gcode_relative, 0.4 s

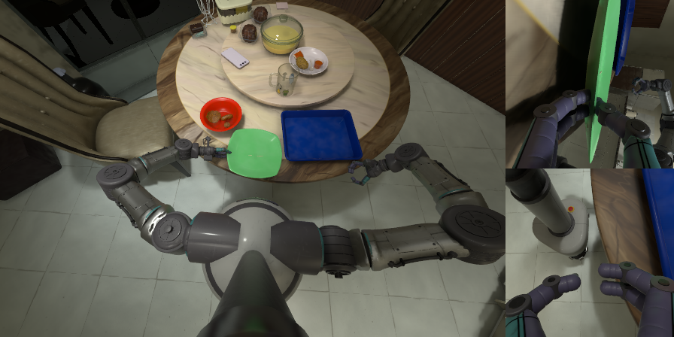R 260 -320 850, -10 57 -82, 99 10 -4, 13, tips 0 -12 84, 8 12 85, -8 12 84. L 336 132 793, 17 -92 -35, 3 -35 94, 0, tips 0 5 95, 8 -3 96, -8 -3 95. Camera 36 5 1417, 36 3 -93, 9 -100 0

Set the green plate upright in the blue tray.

T1 G91 G1 X0.0 Y0.0 Z0.0 A0.0 B0.0 C0.0 S13.5
T2 G91 G1 X-0.4 Y0.6 Z42.4 A-3.3 B-0.8 C-0.1 S0.0
T2 M100 (thumb) 0.0 -0.1 -1.4
